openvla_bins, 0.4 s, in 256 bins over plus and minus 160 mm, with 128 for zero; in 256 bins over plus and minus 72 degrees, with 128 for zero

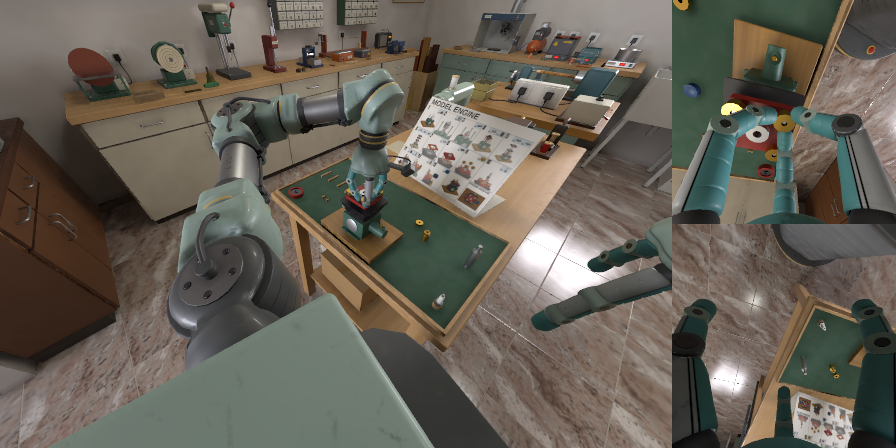R 309 103 244, 0 71 70, -52 -60 61, 142, tips 0 -82 147, 71 41 147, -71 41 147. L 79 -67 588, 0 71 71, -7 70 -71, 18, tips 0 17 146, 14 -9 146, -16 -8 146. Base. Head 59 45. Camera 538, 0 -71 -70

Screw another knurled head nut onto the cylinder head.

128 128 128 128 128 128 255 128 128 128 128 128 128 128 128 128 128 128 127 128 138 138 42 128 137 131 137 121 132 117 122 133 128 128 128 128 128
